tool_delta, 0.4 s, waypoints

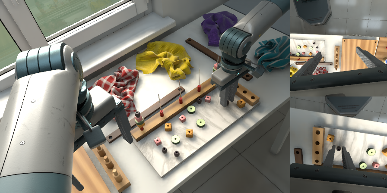R 182 743 578, 0 100 0, -82 0 -57, 24. L -162 479 246, 0 100 0, -70 0 -71, 128. Camera 780, -12 76 64, 99 15 0

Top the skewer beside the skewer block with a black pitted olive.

R500500508500500500493 L500500500
